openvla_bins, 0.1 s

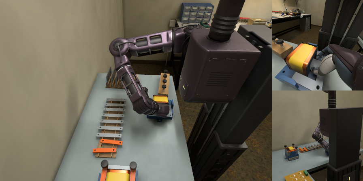R 126 98 794, 2 26 96, 100 7 -4, 17, tips 13 19 104, 13 60 105, 5 36 60, -8 34 53, -18 33 48. Base. Camera 662, 1 -75 -66

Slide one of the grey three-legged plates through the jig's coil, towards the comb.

128 130 122 129 128 127 101 128 128 128 128 128 129 128 128 128 128 128 128 128 128 128 128 128 128
